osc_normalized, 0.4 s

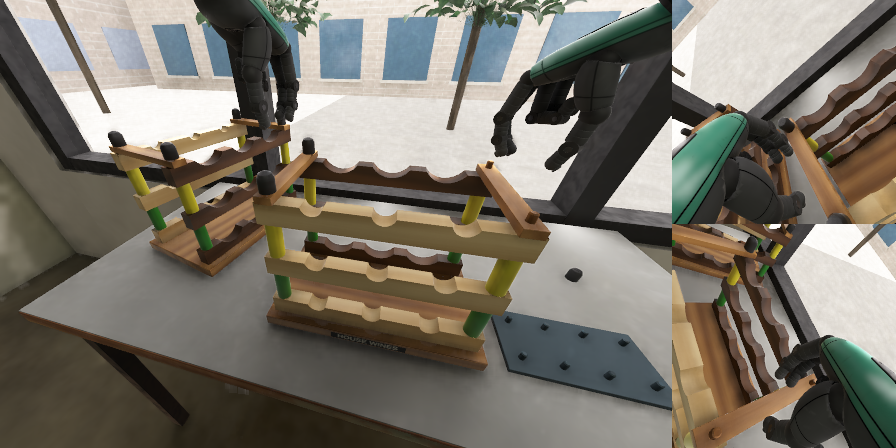R 496 -247 1112, 1 -1 -100, 90 43 0, 41, tips 14 19 125, 24 75 125, 6 74 125, -10 40 66, -21 39 60. L 574 79 1140, 0 0 -100, -95 32 0, 40, tips 15 -19 124, 23 -74 125, 6 -74 125, -10 -40 66, -22 -39 59. Base. Head -1 20. Camera 208 -1 1202, 82 -2 -56, -2 -100 1

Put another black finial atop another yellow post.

[0.000, 0.000, 0.000, 0.000, 0.000, 0.000, 0.15, 0.000, 0.000, 0.000, 0.000, 0.000, 0.000, 0.000, 0.000, 0.000, 0.000, 0.000, 0.000, 0.000, 0.000, 0.000, 0.000, 0.000, 0.000, 0.000, 0.000, 0.000, 0.17, 0.000, 0.000, 0.000, 0.000, 0.000, 0.000, 0.000, 0.000, 0.000, 0.000, 0.000, 0.000, 0.000, 0.000, 0.000, 0.352, -0.088, -0.001, 0.000, 0.000]
